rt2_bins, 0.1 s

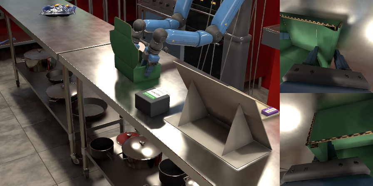R 606 -146 992, 40 -3 -92, 8 100 0, 13. L 616 79 1022, 19 -34 -92, 15 94 -31, 53. Base. Camera 1586 1641 1801, -46 -77 -44, -86 52 0

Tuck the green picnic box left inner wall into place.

0 128 128 128 128 128 128 243 128 130 124 146 113 135 137 128 128 128
